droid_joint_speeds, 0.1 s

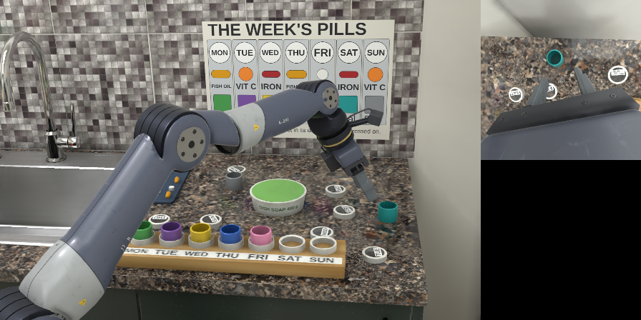R joints 35 57 31 -15 68 -145, 613 -459 940, 18 -43 -89, -92 -38 0, 54. Torso joints 383. Base. Camera -657 -502 1535, 90 21 -39, 21 -98 -4

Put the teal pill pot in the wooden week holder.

[0.00, 0.28, -0.35, -0.09, -0.05, 0.03, 0.51, 0.000, 0.000, 0.000, 0.00]
